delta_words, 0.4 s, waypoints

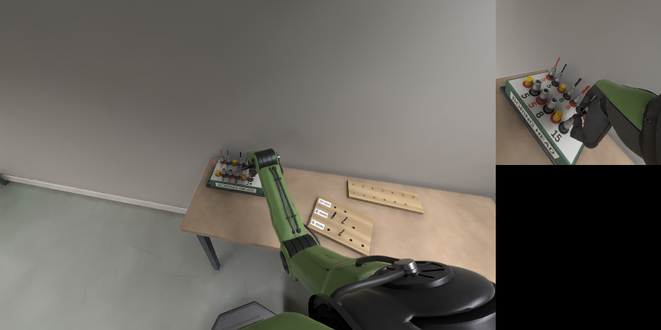R 15 636 526, -4 100 6, -16 -7 98, 2, tips 18 34 106, 19 58 108, 6 45 63, -10 44 55. Base. Head -17 49. Camera 755, 0 75 66, 100 0 0

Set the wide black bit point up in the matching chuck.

R down 1 tipaway 0 open 2t500498500i500502500m500500500r500500500 B500500500 E501500
